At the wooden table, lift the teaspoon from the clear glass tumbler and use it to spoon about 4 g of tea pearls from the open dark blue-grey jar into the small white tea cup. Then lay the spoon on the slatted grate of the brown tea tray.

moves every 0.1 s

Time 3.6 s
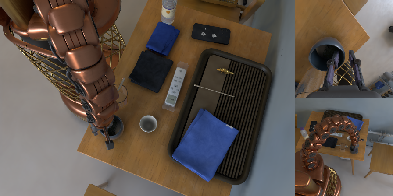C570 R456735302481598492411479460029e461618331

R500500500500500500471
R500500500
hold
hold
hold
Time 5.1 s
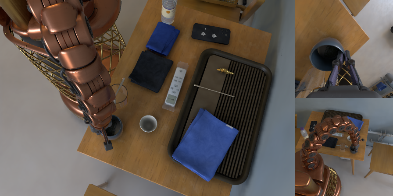C570 R455734302484598492410482460005e456616330

R499495496502500485500
R499497497503500483500
R499498496503500482500
R499499496503500481500
R500499497503500481500
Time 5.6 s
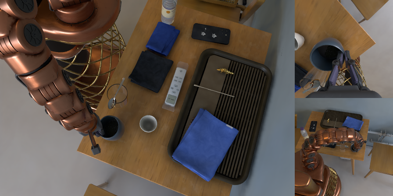C570 R455732299515599497410513459006e426619327

R500500497503500481500
R500500496502500482500
R500501498502501482500
R501502500503501482500
R501502499503500482500
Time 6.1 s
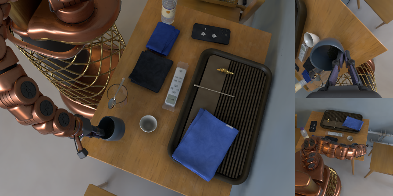C570 R455732298548588503419545461005e402634331

R502503500503500482500
R502503499503500483500
R502503499503500483500
R502502499502500482500
R501503499502501482500
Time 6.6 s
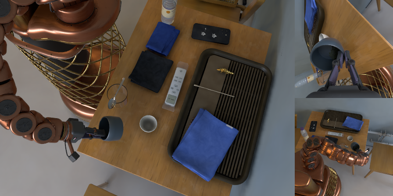C570 R456734298571570507436568464005e395646329

R503502500503500482500
R502501500503500482500
R503501499503500482500
R503501501503500482500e500529486
R503501500503500484500e498526485
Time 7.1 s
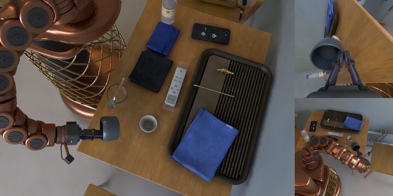C570 R457735298592539510466589469005e394660323

R502500501502500486500e498525486
R502501500502500489500
R501500500501500493500e498512494
R500500500500500497500
hold
